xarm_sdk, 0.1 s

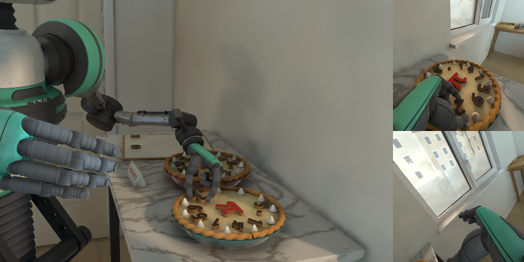R 420 -284 327, 35 85 -39, 93 -35 7, 96, tips 15 -12 123, 21 106 124, 4 106 125, -13 107 122, -28 104 102. L 397 209 59, -1 -61 -79, -100 1 1, 19, tips 15 -22 124, 15 -70 125, 7 -43 68, -10 -42 60, -22 -41 55. Base. Camera 704 -654 473, -34 90 -27, 93 36 3
right.set_servo_cartesian([419.6, -284.4, 326.8, 169.7, -66.8, 78.7])
right.set_gripper_position(850)
right.move_thumb(14.9, -12.0, 123.1)
right.move_index(21.1, 105.6, 124.2)
right.move_middle(3.9, 106.3, 125.3)
right.move_ring(-12.5, 106.7, 121.6)
right.move_little(-28.1, 104.4, 102.2)
left.set_servo_cartesian([397.5, 208.6, 58.8, 179.6, -37.4, -90.2])
left.set_gripper_position(173)
left.move_thumb(15.5, -22.3, 124.3)
left.move_index(15.0, -70.1, 125.2)
left.move_middle(6.8, -43.4, 67.5)
left.move_ring(-9.8, -41.6, 60.5)
left.move_little(-21.6, -40.5, 54.8)
base.move(0.0, 0.0, 0.0)

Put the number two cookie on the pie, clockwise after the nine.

right.set_servo_cartesian([419.8, -284.3, 326.8, 169.7, -66.8, 78.6])
left.set_servo_cartesian([397.6, 208.6, 56.5, 179.7, -37.4, -90.2])
left.set_gripper_position(41)
left.move_thumb(15.7, -27.2, 123.6)
left.move_index(15.0, -65.3, 124.6)
left.move_middle(6.7, -43.4, 67.6)
left.move_little(-20.8, -40.6, 54.1)
base.move(0.0, -0.1, 0.0)
